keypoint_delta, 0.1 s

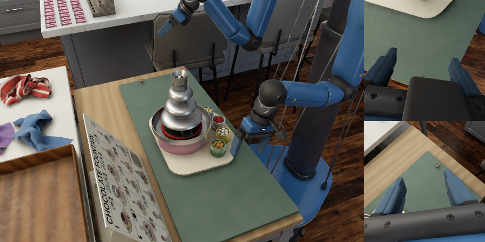R -89 502 1192, -69 70 18, 25 0 97, 68. L 191 710 686, -23 97 -8, 91 25 34, 94. Base. Camera 835, -2 64 76, 100 3 0

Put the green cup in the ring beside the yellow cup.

done
